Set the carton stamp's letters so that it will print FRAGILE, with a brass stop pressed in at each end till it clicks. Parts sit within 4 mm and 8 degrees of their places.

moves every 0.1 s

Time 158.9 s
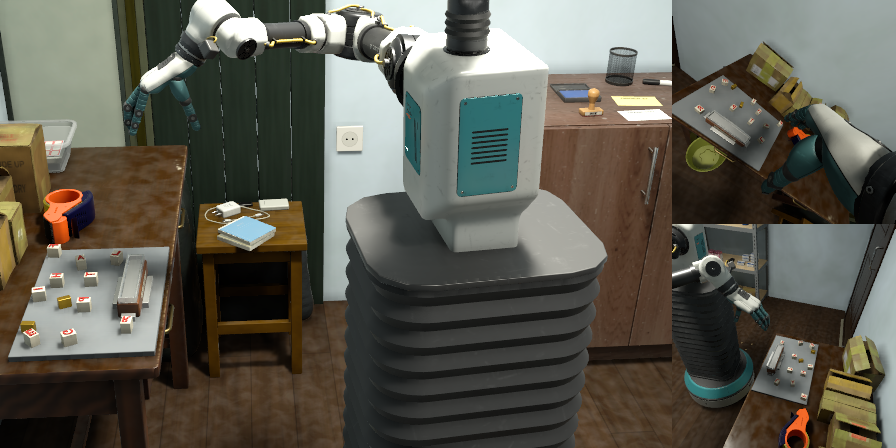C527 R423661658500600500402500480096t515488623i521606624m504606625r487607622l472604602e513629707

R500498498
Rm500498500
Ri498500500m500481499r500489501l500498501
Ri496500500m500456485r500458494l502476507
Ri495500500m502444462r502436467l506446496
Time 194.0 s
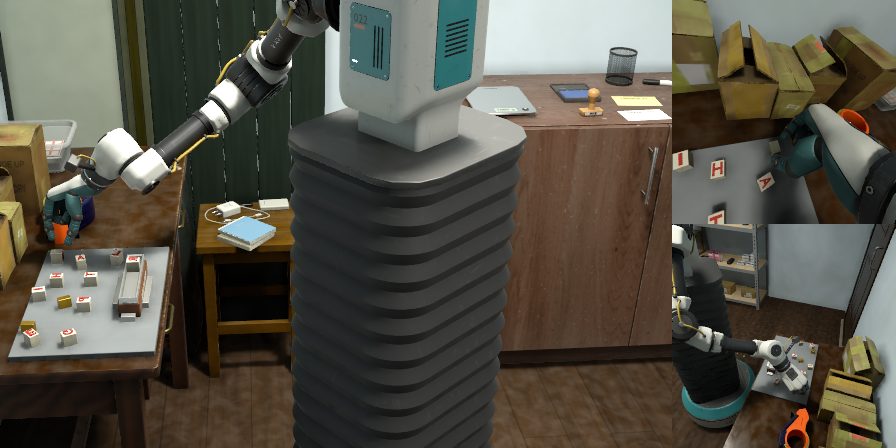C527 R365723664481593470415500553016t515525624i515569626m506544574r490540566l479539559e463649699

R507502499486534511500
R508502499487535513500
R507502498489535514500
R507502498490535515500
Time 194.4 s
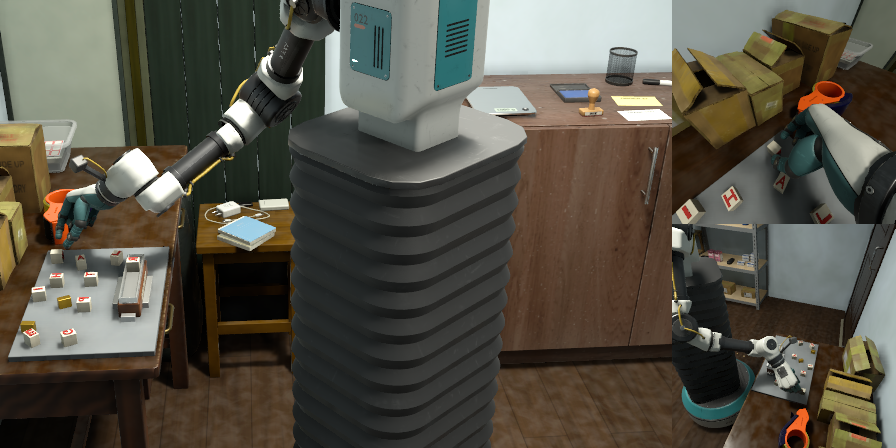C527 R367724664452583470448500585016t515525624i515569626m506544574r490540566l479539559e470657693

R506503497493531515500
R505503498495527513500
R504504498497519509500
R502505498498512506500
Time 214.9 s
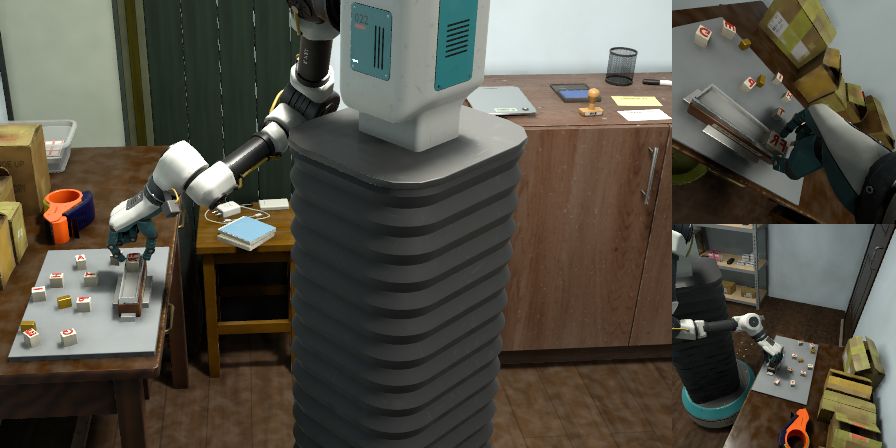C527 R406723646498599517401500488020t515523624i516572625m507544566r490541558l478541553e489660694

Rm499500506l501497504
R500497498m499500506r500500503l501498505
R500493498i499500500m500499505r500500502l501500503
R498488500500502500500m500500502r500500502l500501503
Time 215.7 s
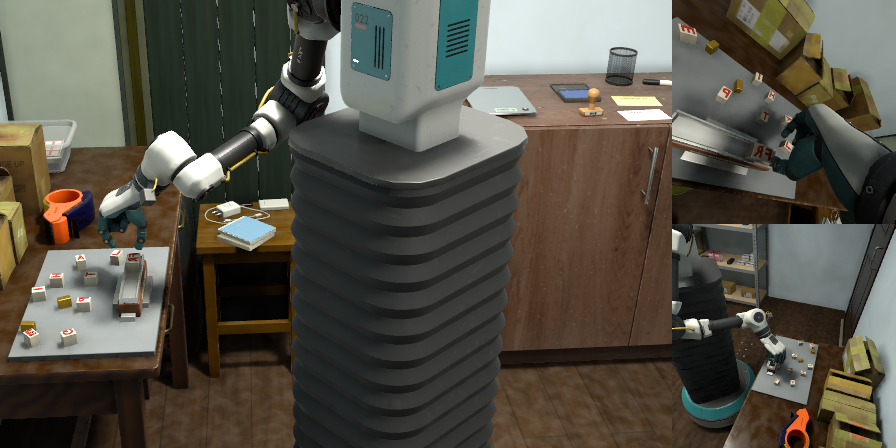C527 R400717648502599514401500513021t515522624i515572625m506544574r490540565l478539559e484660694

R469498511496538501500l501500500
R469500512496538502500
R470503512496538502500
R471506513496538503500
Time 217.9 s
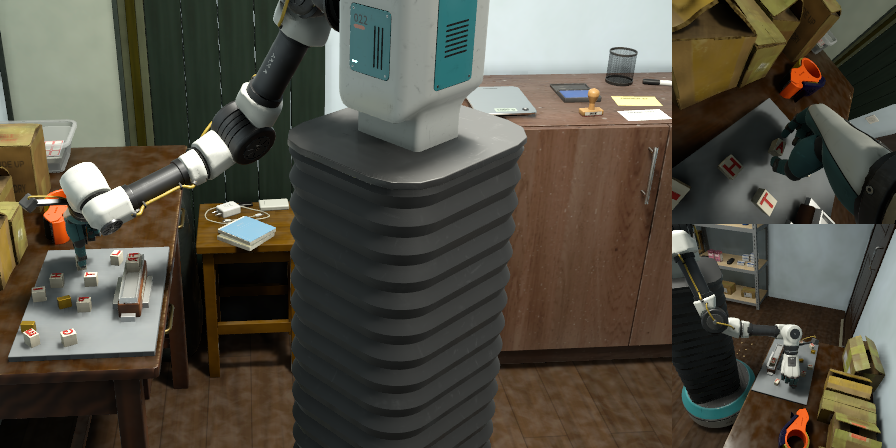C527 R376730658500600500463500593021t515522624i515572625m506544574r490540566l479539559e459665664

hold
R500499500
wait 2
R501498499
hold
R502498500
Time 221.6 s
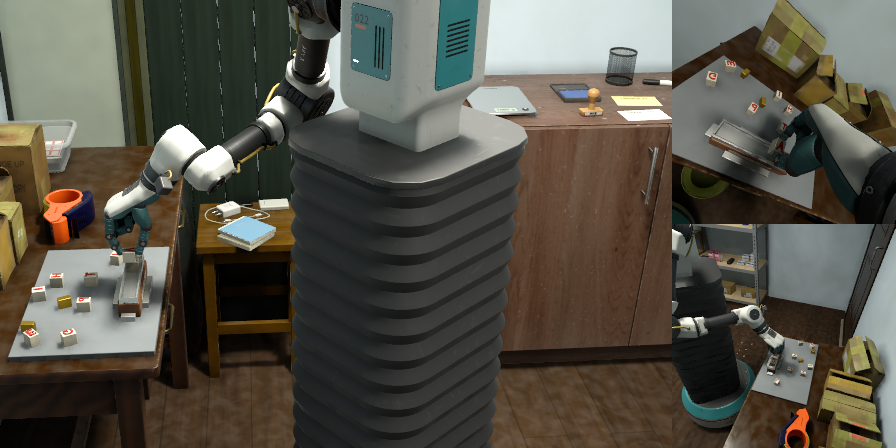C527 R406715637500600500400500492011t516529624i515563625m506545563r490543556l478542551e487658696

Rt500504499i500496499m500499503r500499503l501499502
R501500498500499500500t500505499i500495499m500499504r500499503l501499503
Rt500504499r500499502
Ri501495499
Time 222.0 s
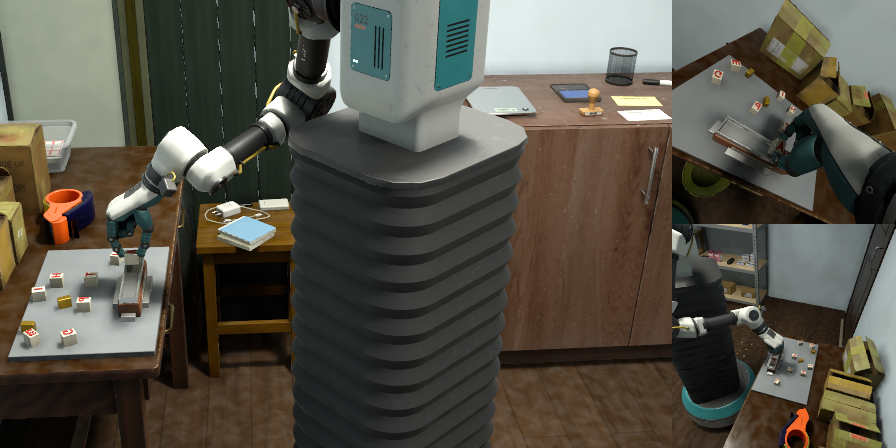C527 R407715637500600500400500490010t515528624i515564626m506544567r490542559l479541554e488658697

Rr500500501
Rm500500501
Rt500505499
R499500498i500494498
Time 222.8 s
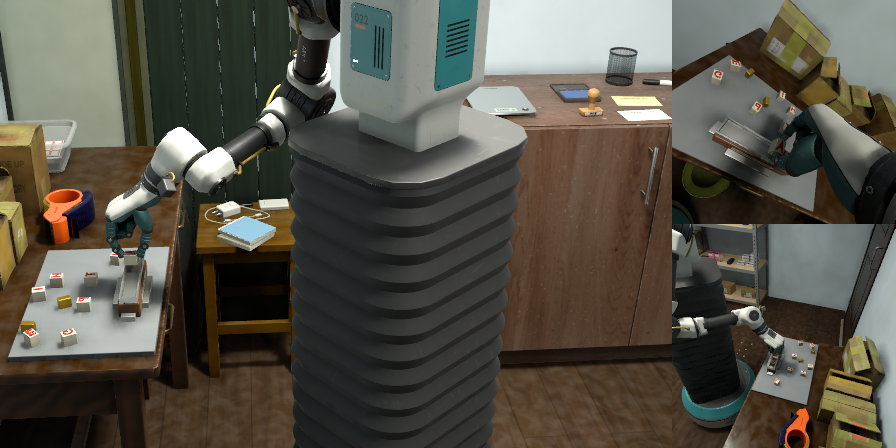C527 R406715637500600500400500490010t515529624i515563625m507544567r490542560l478541554e487659696

Rt501514496i502486496m500500497r500501497l500501498
R500500499500499499500i502487496m500500497l500501498
R500502499t501515496i502485495m500501497r500501498l500501498
R500505499500499500500t501514496
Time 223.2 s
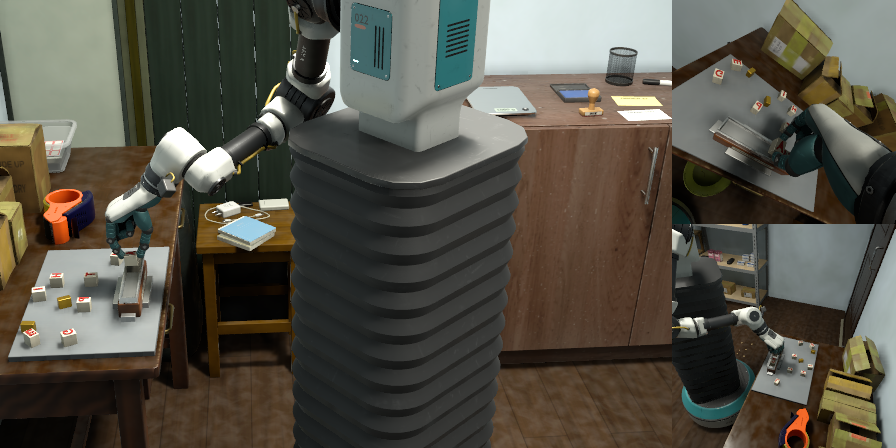C527 R406716637501600500401501489010t515529624i515563625m507545563r490543557l478542552e487658696

R500508498i502486496
R500509499t501513496i502487496
R500509499
R500508501t501512497i502488496
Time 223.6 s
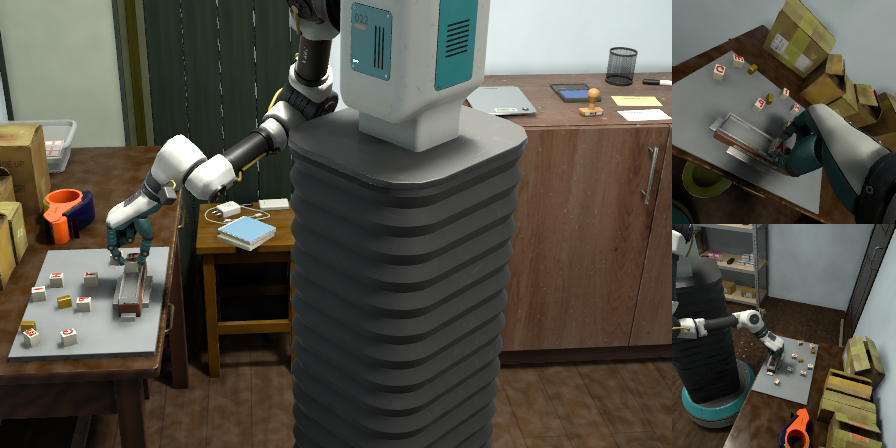C527 R406720637500600500401500489010t515529624i515563625m507545563r490543556l478542551e489660695

R500507501t501511498i502489497
R500506500
R500504499t501511497
Rt500509498i501491498
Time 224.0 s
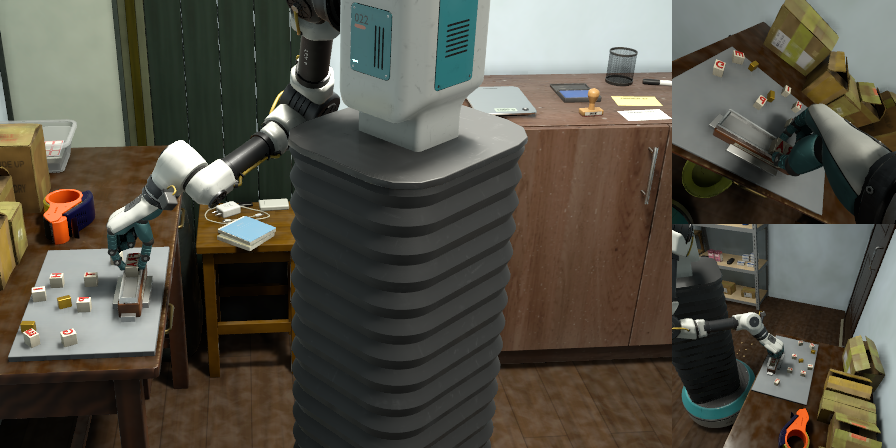C527 R406722637500600500401500489010t515529624i516563625m507545563r490543556l478542551e489661694

R500500499t500507498i500493498
Rt500505499i500495499m500499501l501500501
Rt501504499i501496499m500499503r500499502l501499502
Rt501503499m500499504r500499503
Rt500502499i500498499m500500502r500499501
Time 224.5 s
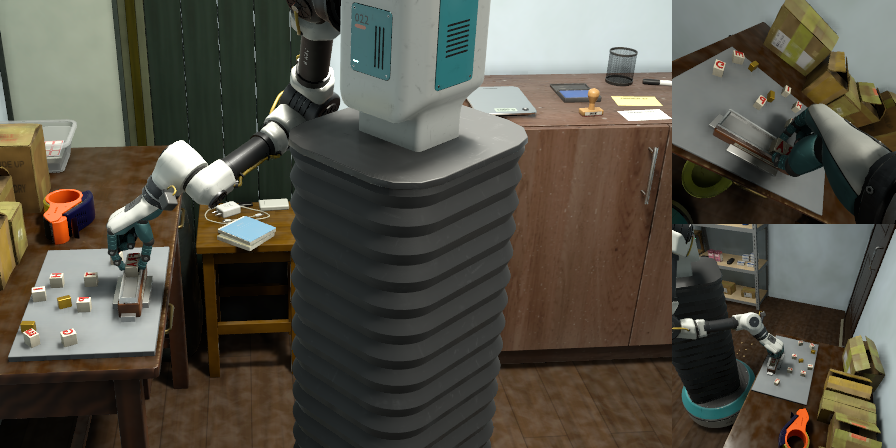C527 R406722637500600499401500489011t515528624i516564626m507544566r490542559l479541553e489661694

Rt500501500i500499500m500500498r500501499l500501499
Rt500499500i500502500m500500498r500500498l500501499
Rt500497500i500504500m500500498r500501498
Rt500493500i500508500m500500501r500500501
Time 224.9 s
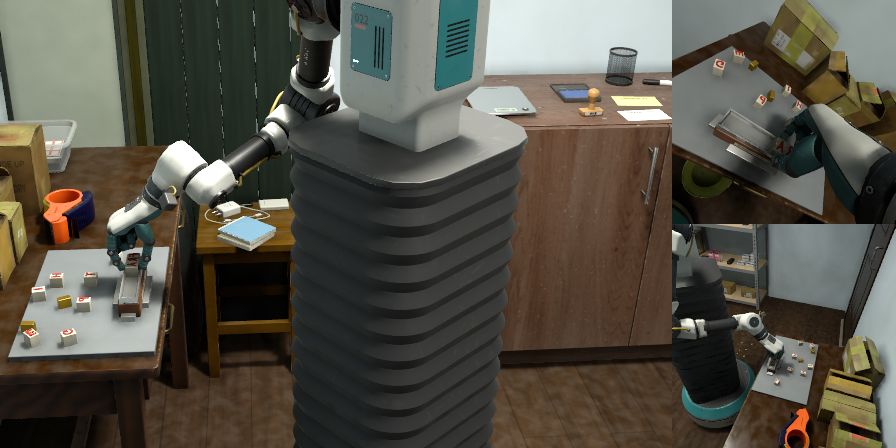C527 R406723637500600500401500489014t515526624i515566625m507544564r490542557l478542552e490661694

Rm500500505r500500503l500500502
Rt500496500m500499507r500499504l501498505
Rt500499500i500501500m500499507l500499503
R500497498m499500505r500498504l500499502
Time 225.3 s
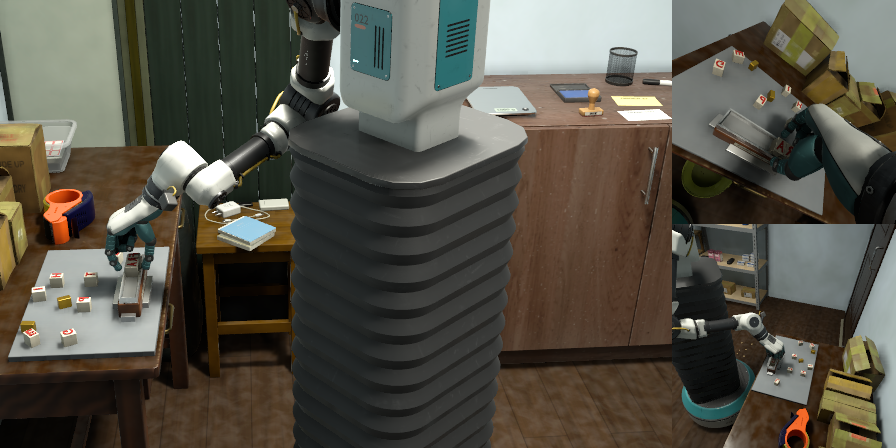C527 R406723637500600500401500489021t515521624i515572626m507543571r490542561l478540556e490661694

R500492498r500498504l500500502
R498487495501498500500m500500502r500499504
R494484486504496500500
R488486472506493501500m500500501r500500502l500500501
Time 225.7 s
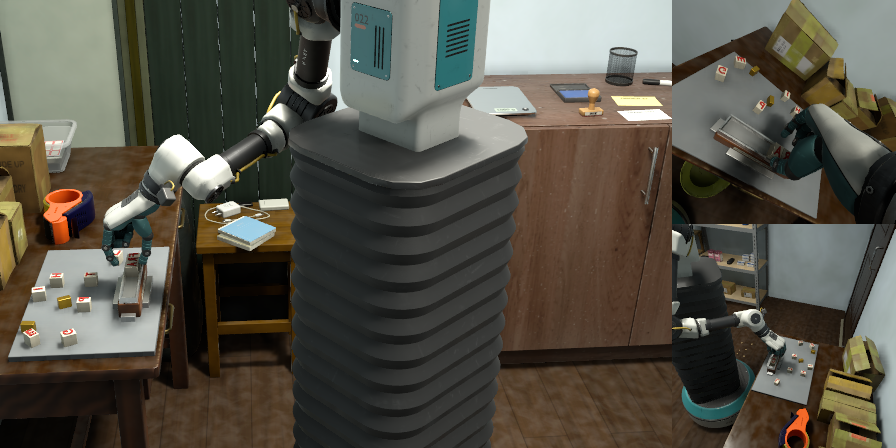C527 R405718635500600502401500486021t515521624i515572626m506543574r490540565l478540558e488661693

R482491456509490502500r500500501
R478496446511486502500
R476498440513485503500l501499501
R476501440513485503500
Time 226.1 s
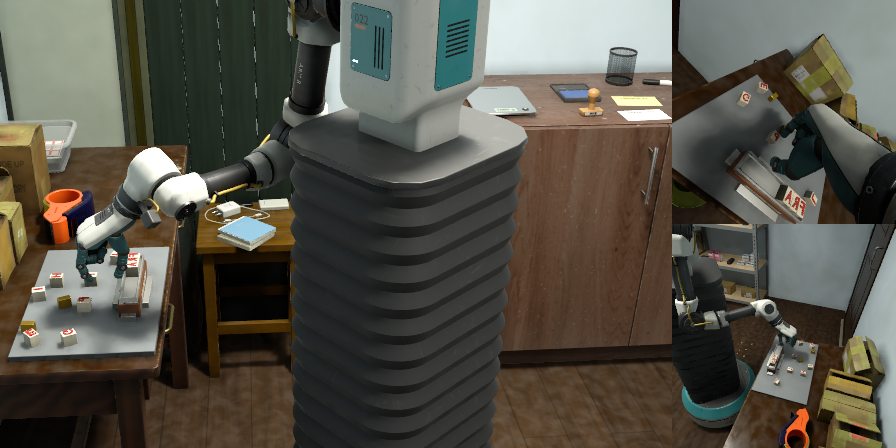C527 R397717615495599516405500469022t515521624i515572626m506543574r490540566l479540559e486672667

R477508442512485504500
R479513447511486504500
R483515455509488504500
R487512465506490504500
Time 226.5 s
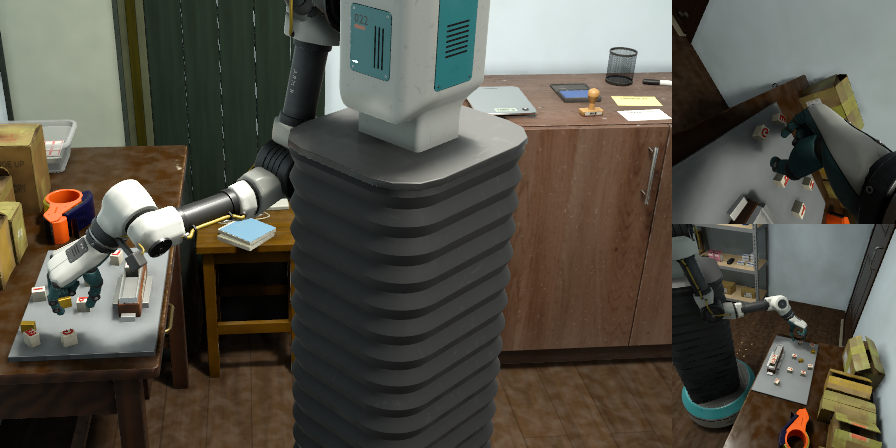C527 R389722596487595528412501453021t515521624i515572626m506543574r490540566l479539559e482674642

R492508477504493503500
R496504487502496502500
R498500494
R500499498
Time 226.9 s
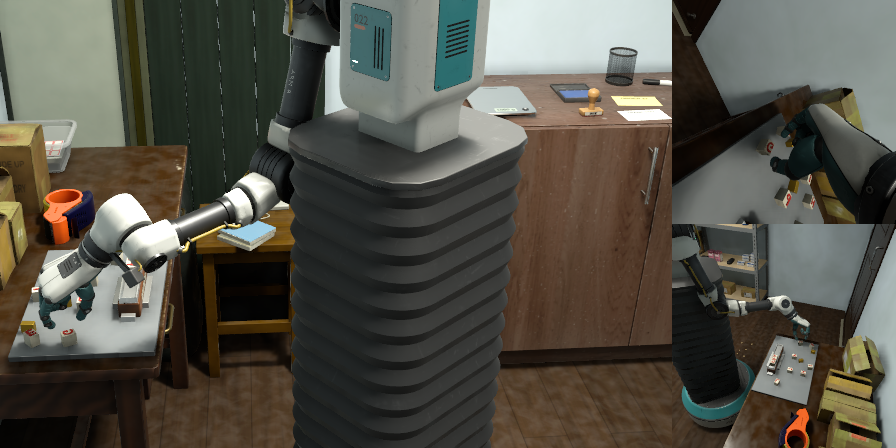C527 R387724591483594530414501448021t515521624i515572626m506543574r490540566l479539559e480673636

hold
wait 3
R502499501
hold
hold
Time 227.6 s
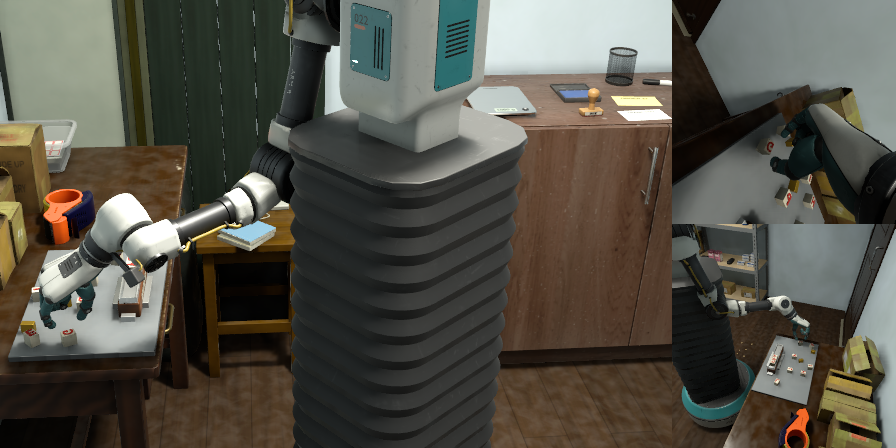C527 R387724591483594530414501449021t515521624i515572626m506543574r490540566l479539559e480673636

R501498500
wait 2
R501502500500501501500
R501507499
R501513499500502501500
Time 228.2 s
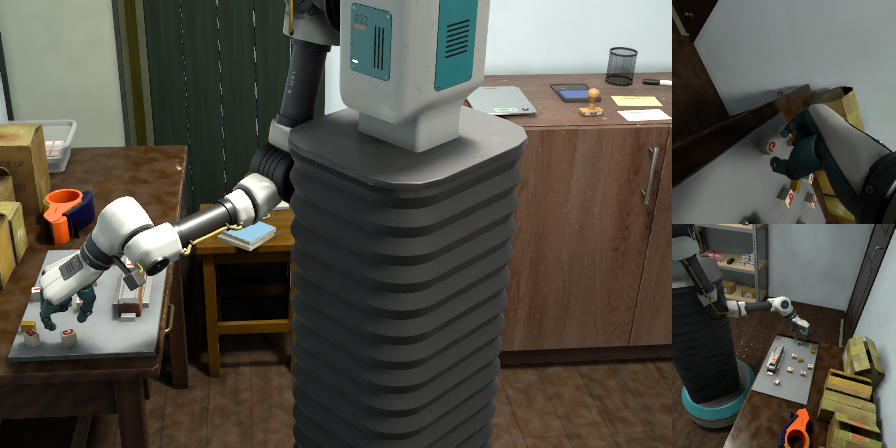C527 R387726591482594530414500449021t515521624i515572626m506543574r490540566l479539559e480673636

R501515499
R500513499500501500500
R501509499
hold
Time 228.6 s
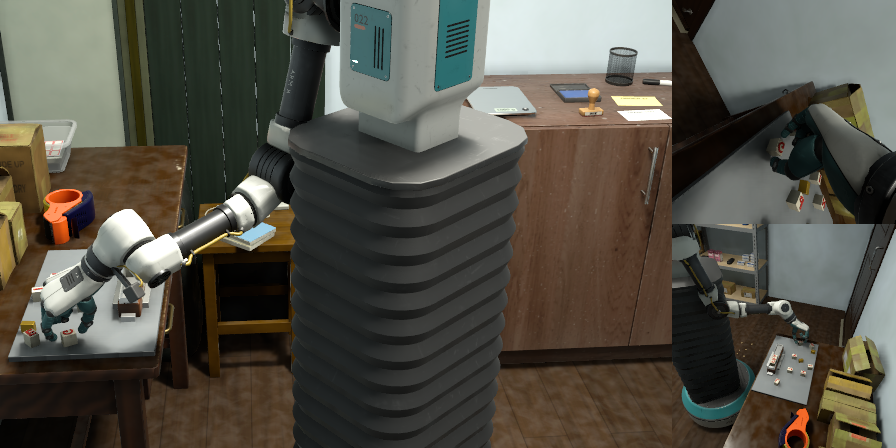C527 R387731591483594530413500450021t515521624i515572626m506543574r490540566l479539559e480672635

R501501501
hold
hold
Rt500505500i500494500
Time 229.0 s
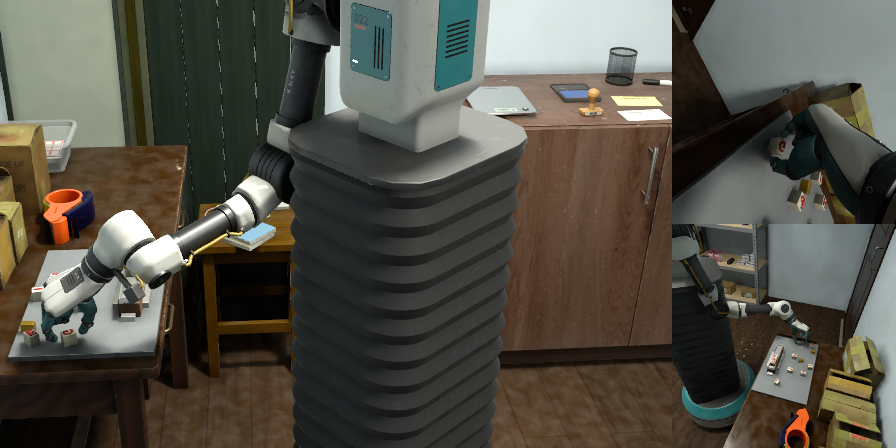C527 R387731591483594530413500450021t515521624i515572626m506543574r490540566l479539559e480672635

R501498499
Rt500505500i500494500
Rt500504500i500495500
Rt500504500
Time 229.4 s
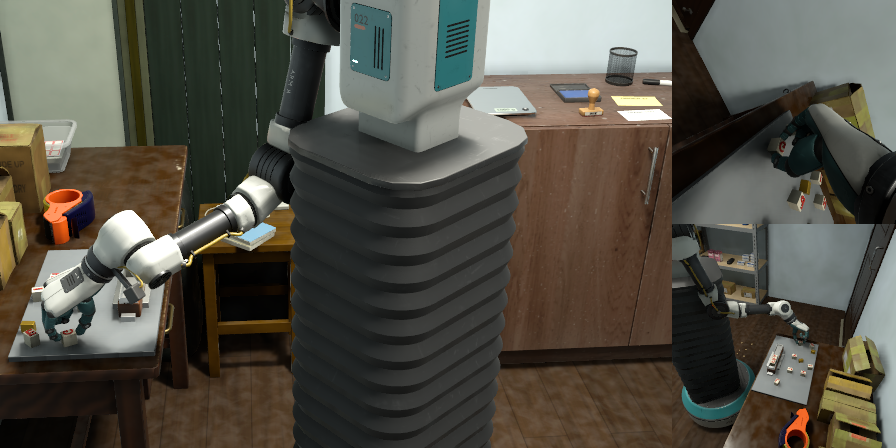C527 R387731591483594530413500450012t515527624i516565626m506543574r490540566l479539559e480672635

Rt501512497i502486496m500500499r500500499
Rt502525491i504474489m500500497r500500497l500500498
Rt503528489i505472487
R501496500t502523492i504477491m500500497r500500497l501500497
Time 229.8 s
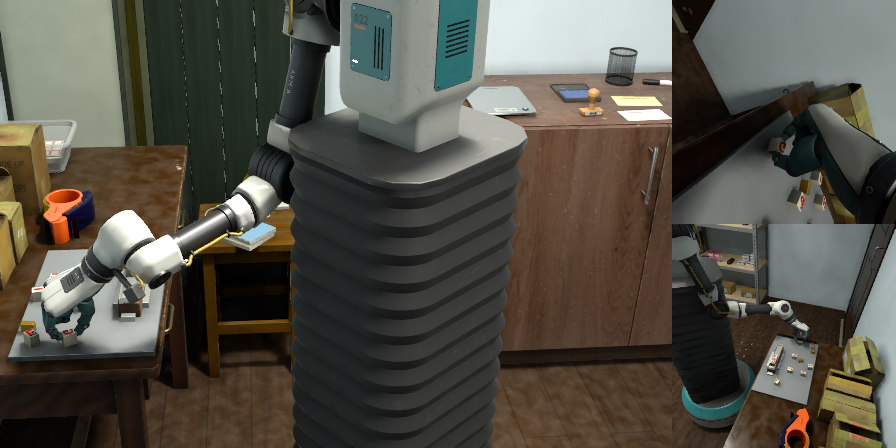C527 R387731591483594530413500450008t516530624i515562625m506543571r490540564l479539557e480672635

R501492500t502522493i504479492m500500497r500500497
R502484501500498500500t501519494i503481493m500500497r500500497l501501498
R503476502500496500500t501516495i502484495m500500497r500500497l500500498
R504474507500488500500t501512496i501488496m500500497r500500497l500500498
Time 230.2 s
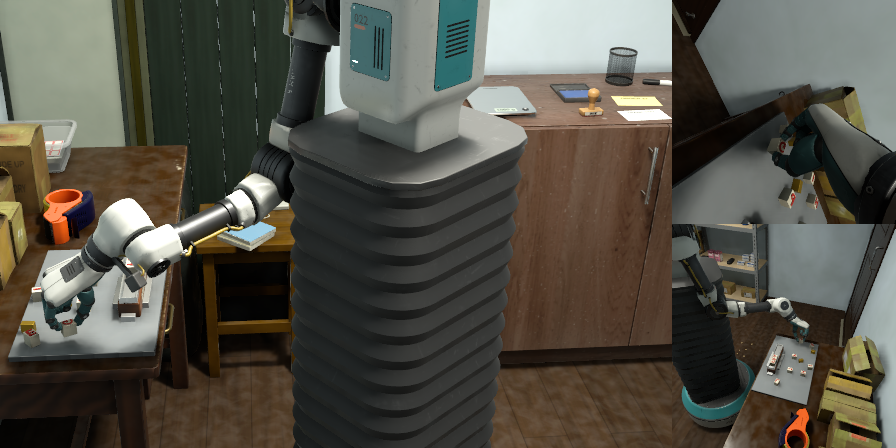C527 R387725591482594529415500447009t515529624i515563625m506544568r491540560l479540555e480673636

R508479513500477500500t501509497i502490497m500500497l500500498
R511486519500468500500t500507498i501492498m500500497r500501497l500501498
R512489521500463500500m500500497l500501498
R512489521500462500500t501513497i502488496m500501498
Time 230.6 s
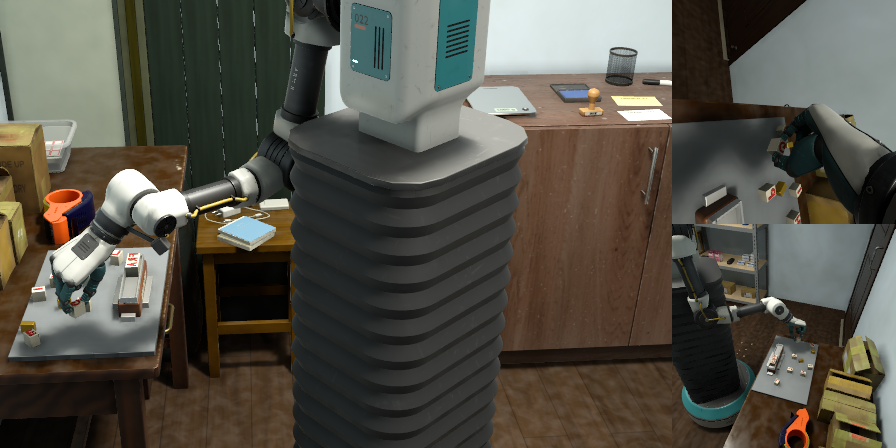C527 R391720598471594520444500417010t515528624i515563625m506544564r491540557l479541552e482674652

R512490520500462500500t501516496i502485495r499501499l500501499
R511491519500463500500t502516496i503484495m500501499
R510491519500464500500i502485495r499502499l500501499
R510491519500465499500t501514496i502486496
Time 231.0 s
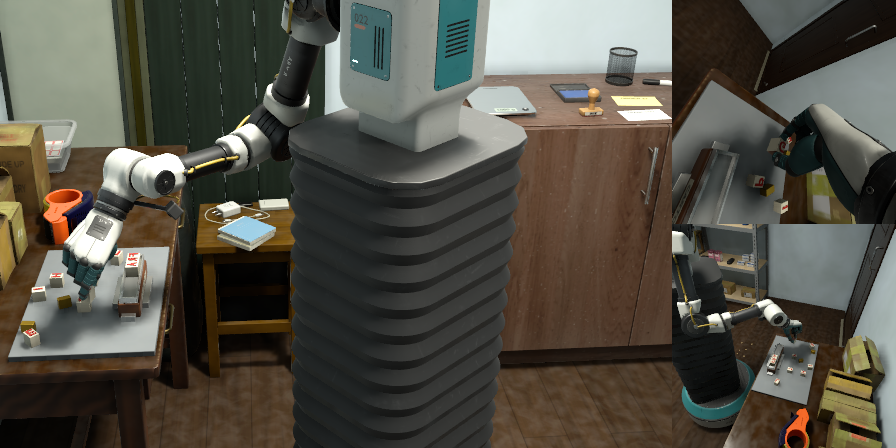C527 R394716605465594504489500401010t515529624i516563625m506545563r490542556l478542551e475668674

R510491520500465499500t501512497i501487496
R509493520500465499500t501511497i502489497
R509494521500464500500t501509498i502490497r500501500
R509496522500463499500t501507498i501492498
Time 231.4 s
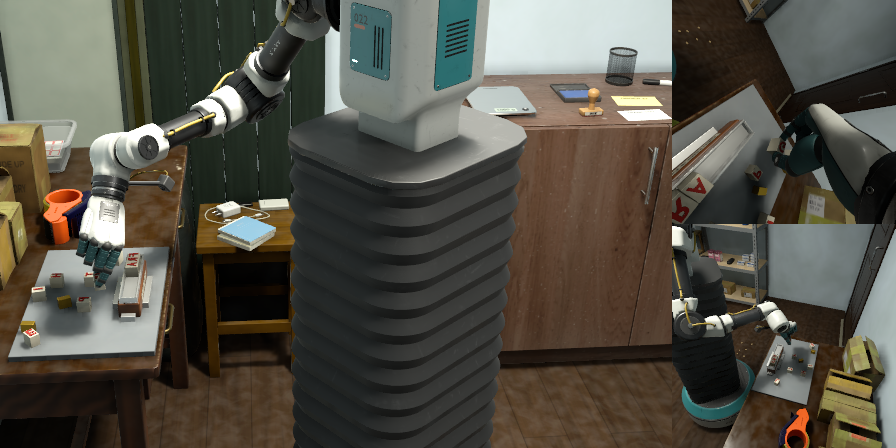C527 R398714613467594488535500406010t515529624i516563625m506545563r490543556l478542551e462654691

R509497522500462499500t501506498i501493498
R508498522500460499500t501506499m500500501r500500501l500500501
R508499521500460500500t501508498
R508499522500460500500t501512497i501489497
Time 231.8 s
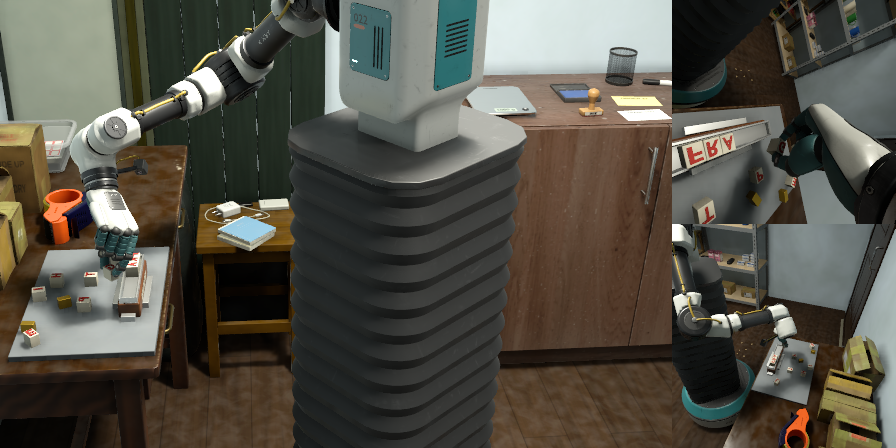C527 R402714620477594473577500437011t515528624i516563625m506545564r490543557l478542552e452646694

R508499522501461499500t501515496i502487496
R507499521501462499500r500500499
R508499520501462499500t501513497m500500499l501500499
R507499518501465500500t501512497i501487496
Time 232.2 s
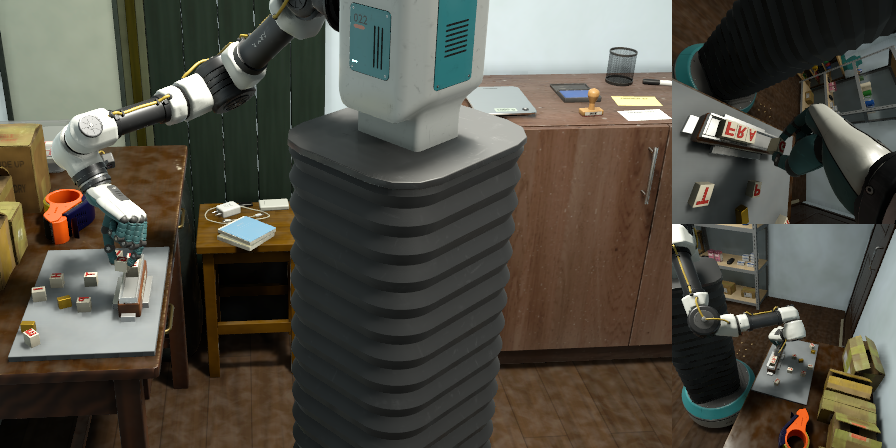C527 R405714628494593465598500482010t515529624i516563625m506545563r490543556l478542551e449648687

R506500516502471500500t501511497i501488496
R504502512502479500500t501510497i501490497
R503503507501486500500t501508498i502491498
R502503503i501492498
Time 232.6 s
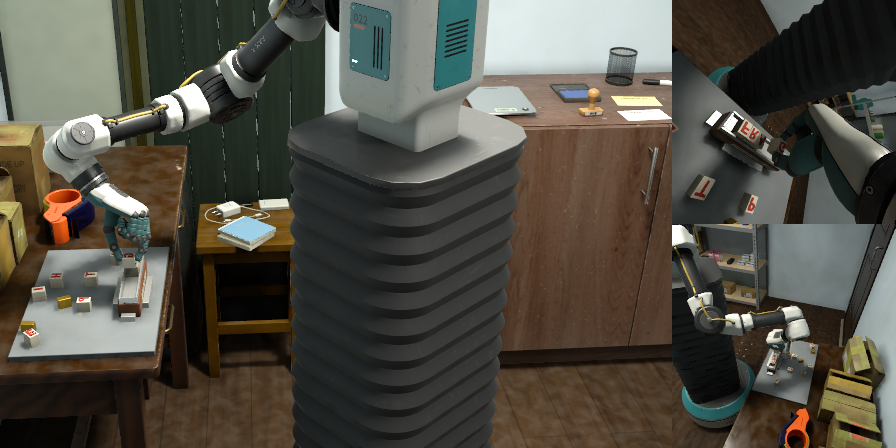C527 R407715632503594465600500509010t515529624i516563625m506545563r490543556l478542551e448652681

R502502501501497500500t501509498i501491498
R501500500
Rt500507498i501492498
Rt500506499i501494498m500500501r500500501l500500501
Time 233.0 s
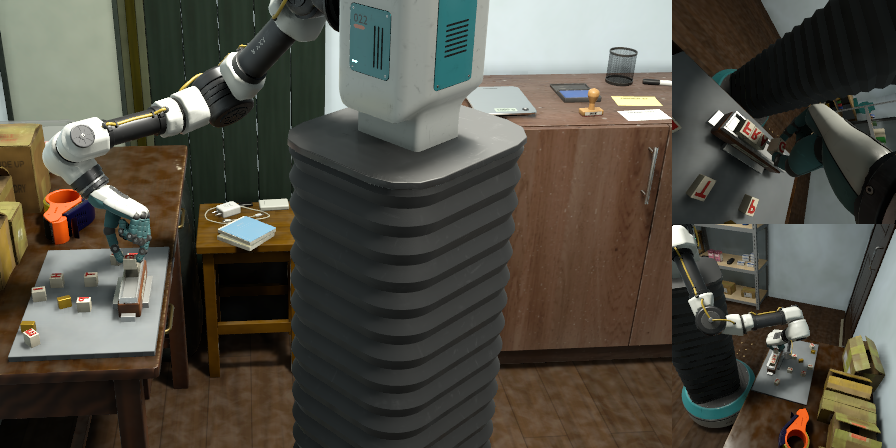C527 R407716632503594466599500510010t515529624i515563626m506545563r490543556l478542551e448652680

Rt500504500i501496499m500500503r500499502l500499502
R501500500t500503499m500499504r500499503l500499503
R500502500t500505499i500495499m500499504r500499503
R500506499t500504499i500496499l501499502
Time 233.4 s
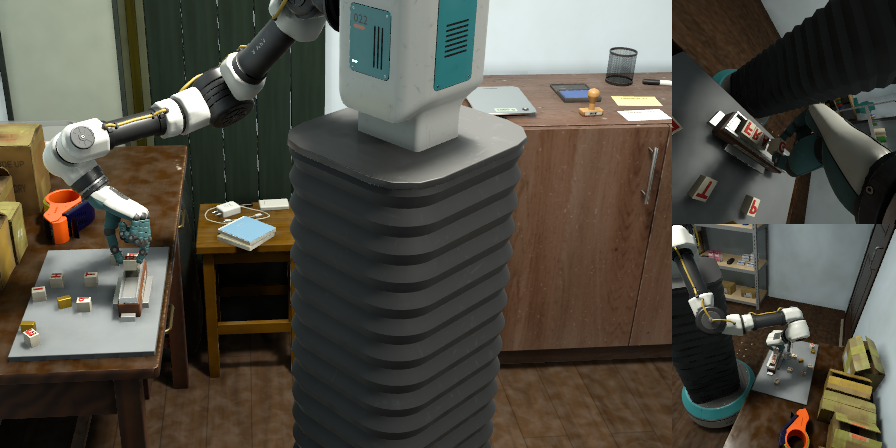C527 R407716633503594466600500510010t515528624i515564626m507543567r490541560l478541554e448653680

R501507499t500505499i500495499m500500502
R501509499
R501509501
R501508501t501504499
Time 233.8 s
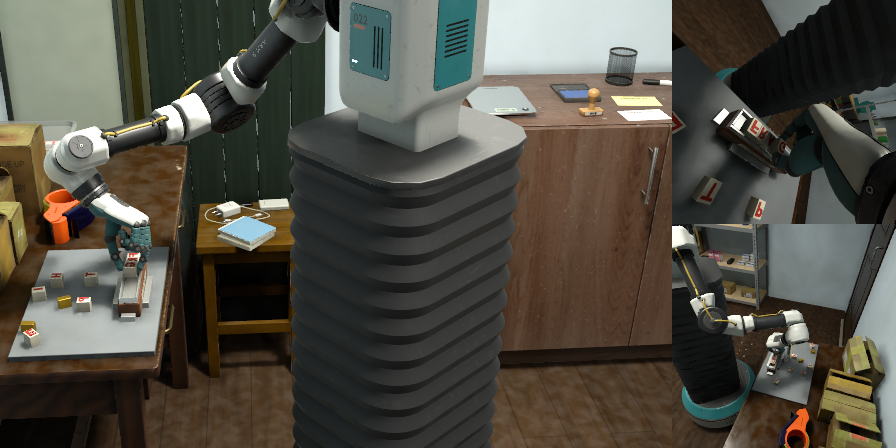C527 R407720633504594466600500510010t515528624i515564626m507544568r490541560l479540555e449654677

R501506501t501503499i501496499r500500501l500500501
R501504500i500497499m500500501
R500503499t500502500m500500502r500500502l500500502
Rt500505499i501495499
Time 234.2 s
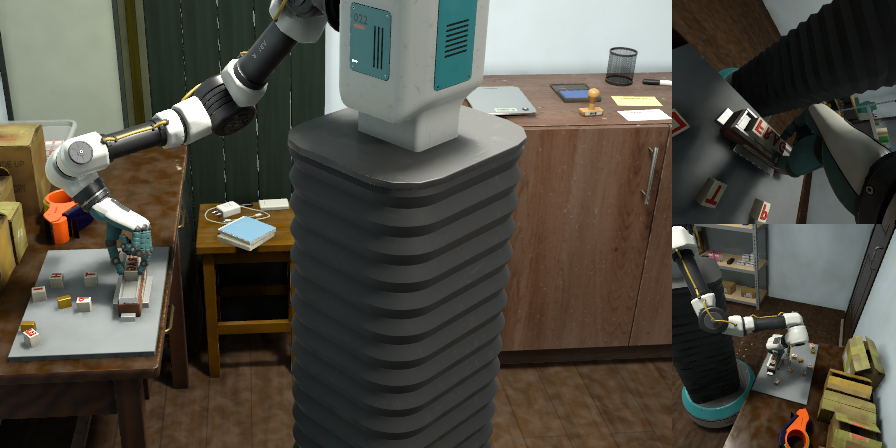C527 R407723633504594466600500510011t515528624i515564626m507543569r490541562l478540556e450655676

Rt500509498i501490497m500501500r500500499l501500500
Rt501513497i502487496m500500497r500500497l500501498
Rt501512497l501501498
Rt501511497i502488497m500500497r500500497l500501498
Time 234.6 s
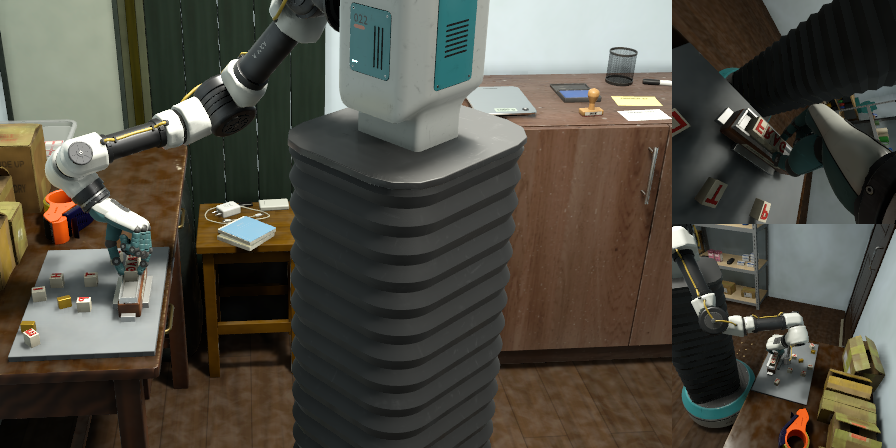C527 R407723633503594466600500510009t515529624i515563625m507544567r490541560l479541554e450655676

Rt501510497i502489497m500500497r500501497l500501498
Rt501509498i502490498
Rt500507499i501492498m500501498l500501498
Rt500506499i500493498l500500499
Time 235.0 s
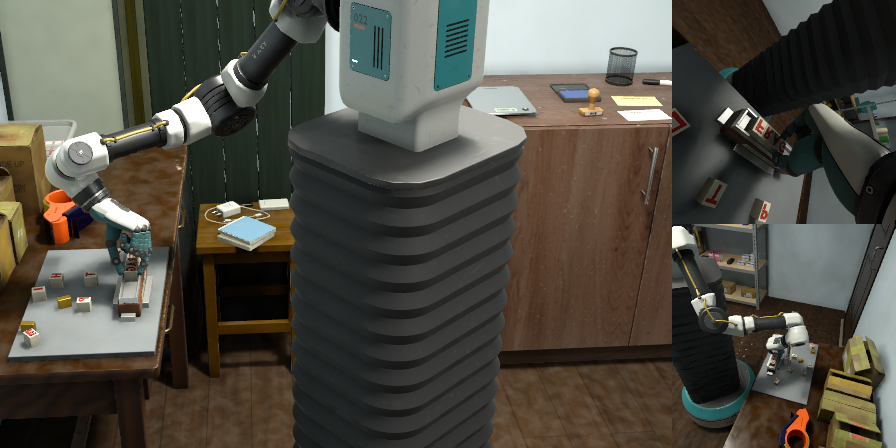C527 R407722633503594466600500510010t515529624i515564626m507544564r490542557l478542552e450655676

Rt500504499i500494498m500501501
Rt500504499i500495499m500500502r500500502l501499502
Rt500503499i500496499m500499503r500499503
Rt500502499m500499504r500499504l501499503
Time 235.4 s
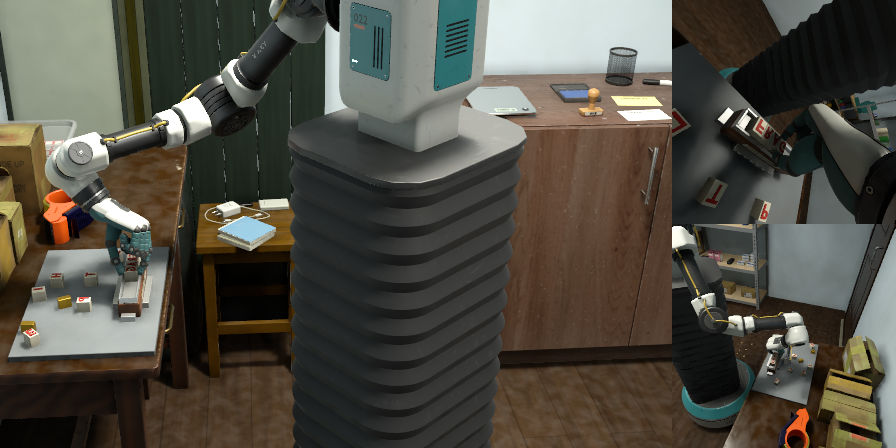C527 R407722633503594466600500510011t515528624i515564626m507544566r490542559l479541554e450655676

Rt500501500i500498500m500500501r500500501l500500501
Rt500501500i500499500m500501498r500500498l500500498
Rt500498500i500502500m500500498r500500498l500500498
Rt500496500i500504500m500500498r500500498
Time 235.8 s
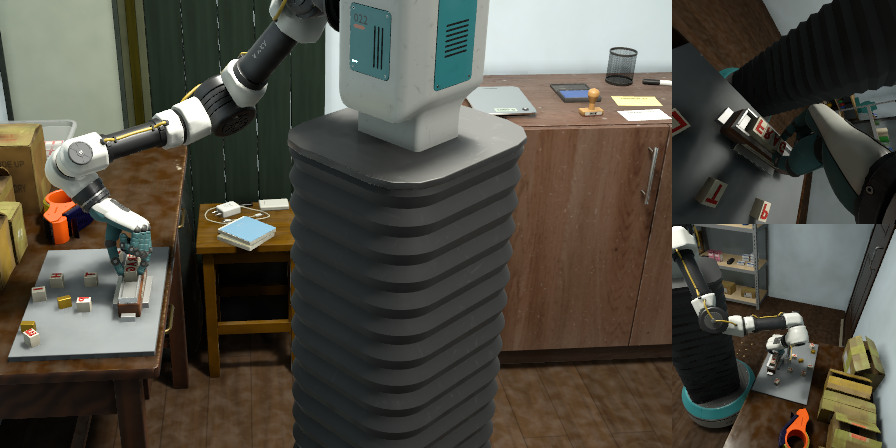C527 R407722633503594466600500510013t515527624i515565626m507544565r490541558l478541553e450655676

Rt500492500i500508500m500500502r500500501l500500501
R501498499t500495500i500507499m499501504r500500503
Ri500504499m499500504r500500504l501498503
Rm499500506r500499503l501498503
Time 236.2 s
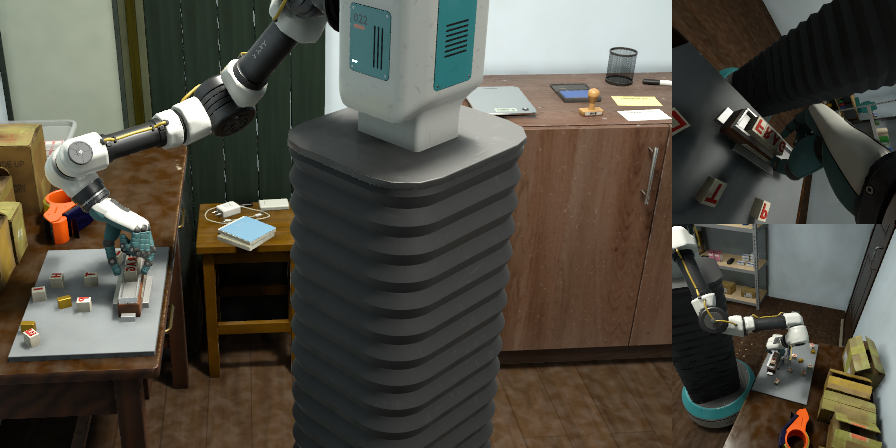C527 R407722633503594466600500510022t515522624i515572625m506544569r491541561l479540555e450655676

R501496500m500500502l501498503
R501491500m500500502r499500502l500500502
R499486499500504500500i500499500m500500502r499500502l500500502
R495483498501512500500
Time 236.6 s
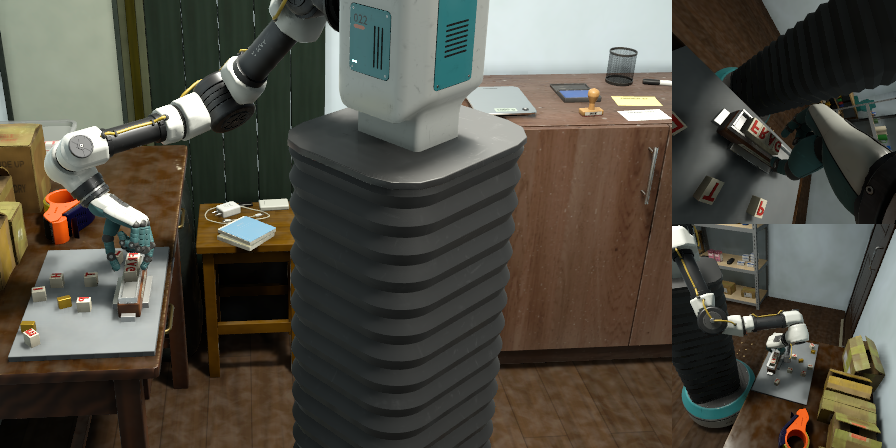C527 R406719633502594466600500507022t515521624i515573625m506544572r490541564l479539558e449654677

R491486498503522500500r500500502l500500502
R487491498504531499500m500500502r500500502
R484496497504537499500
R482498496504539498500
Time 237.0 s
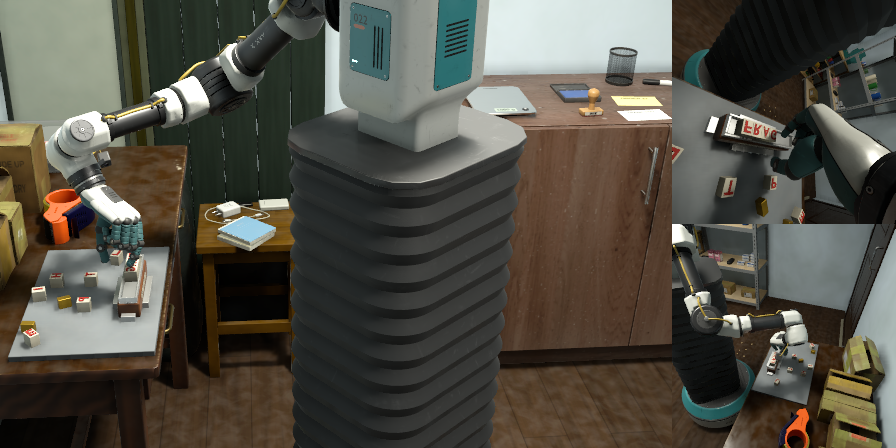C527 R400717632490596473594500466022t515521624i515572625m506544574r490541566l478539559e448649685

R482498496504539498500
R482498496503539498500
R482499496503540498500
R482500496503539497500
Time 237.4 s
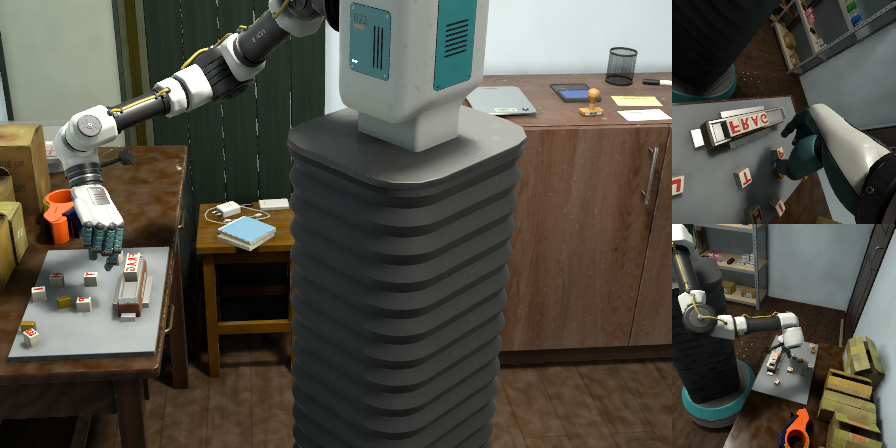C527 R393717631482597485565500424022t515521624i515572625m506544574r490541566l478539559e448644692

R482501495502539496500
R481502495502539496500
R481503496501539496500
R480503496501539496500
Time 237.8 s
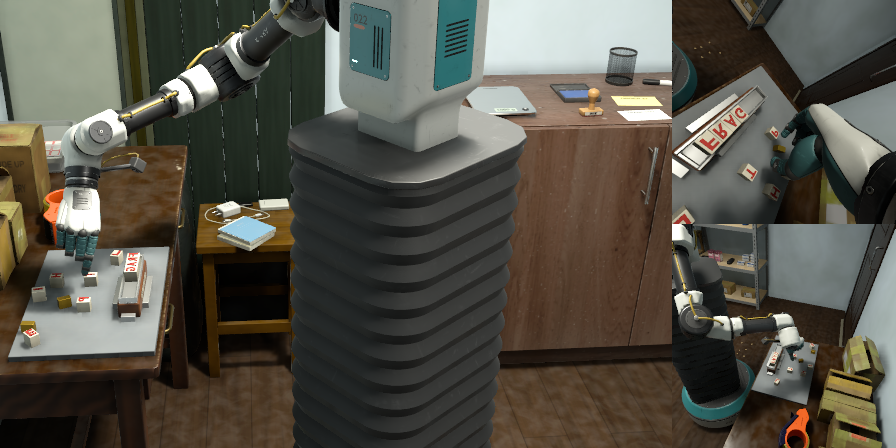C527 R385718630484599497519500402022t515521624i515572625m506544574r490541566l478539559e450644694

R481503496500539496500
R481503496500539496500
R481504496499539496500
R480504496499539496500
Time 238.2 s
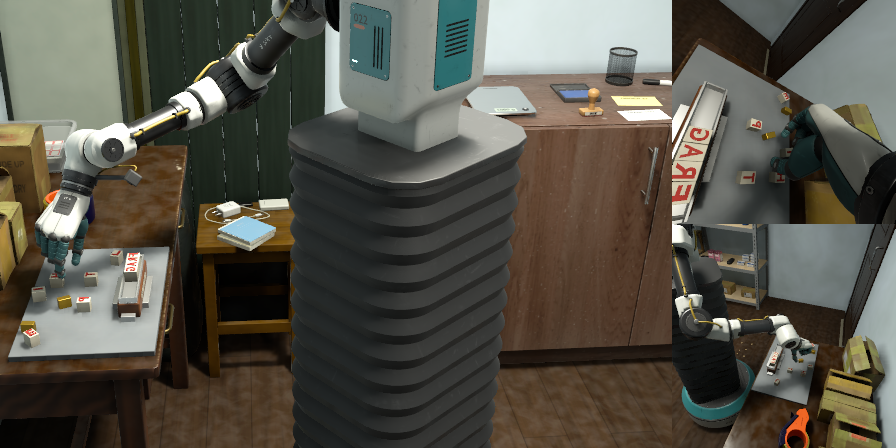C527 R378720629490599503467500405022t515521624i515572625m506544574r490541566l478539559e454649691

R480504497498539496500
R480503497498539497500
R480503497498539497500
R481504497498539497500
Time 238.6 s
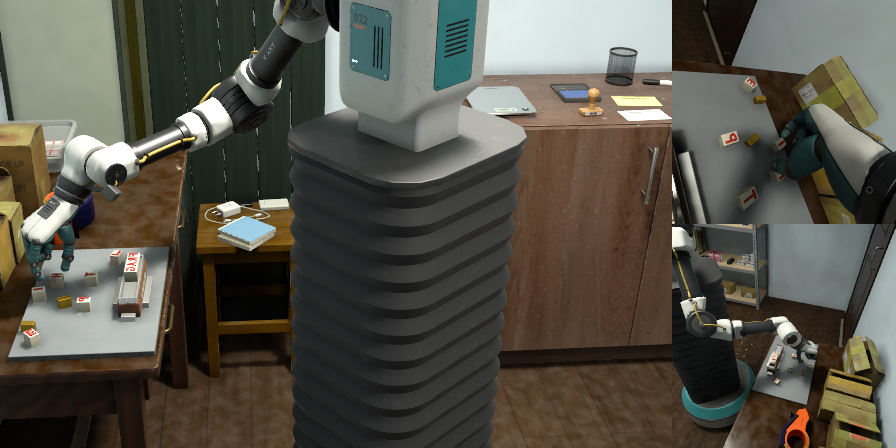C527 R370721628497600503425500433022t515521624i515572625m506544574r490541566l478539559e457657683

R482504498497537498500
R484503498497533499500
R488502498498526499500
R492501499499518499500
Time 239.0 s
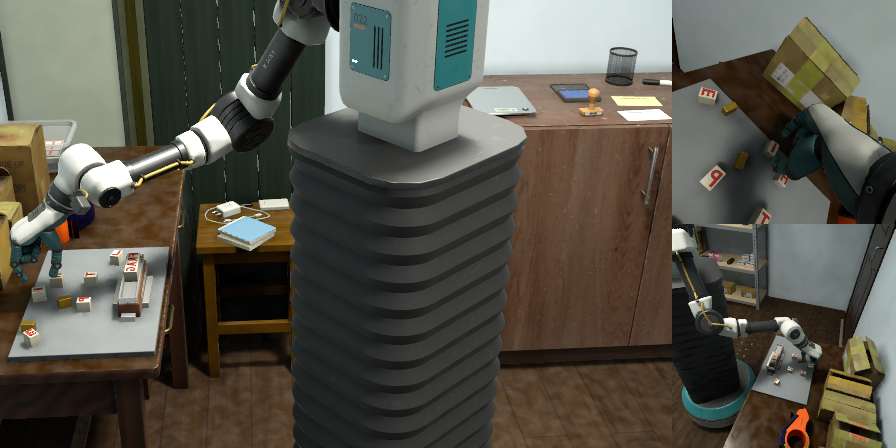C527 R364723627500600500405500468022t515521624i515572625m506544574r490541566l478539559e458662672

R496500499500510500500
hold
hold
hold
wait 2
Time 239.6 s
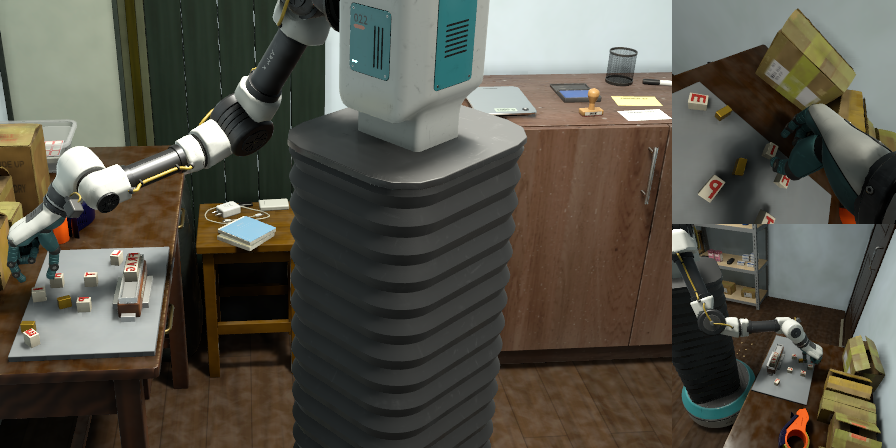C527 R363723627500600500404500474022t515521624i515572625m506544574r490541566l478539559e458663670

R501503500500499500500
R501508501500498499500
R501513501
R501514500500498500500
